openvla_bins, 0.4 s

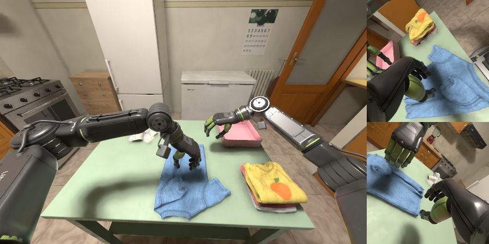R 139 61 573, -33 74 58, -94 -30 -15, 34, tips 15 22 124, 21 71 125, 4 72 125, -12 72 122, -28 74 109. L 6 163 454, -17 81 56, -98 -10 -15, 34, tips 15 -22 124, 21 -71 125, 4 -71 126, -12 -72 121, -28 -74 110. Base. Camera 1310, 0 -81 -58

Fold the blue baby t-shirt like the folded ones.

177 140 98 127 141 112 90 128 128 128 128 128 128 128 128 128 128 128 128 128 128 128 117 108 146 128 135 118 91 128 128 128 128 128 128 128 128 128 128 128 128 128 128 128 128 128 128
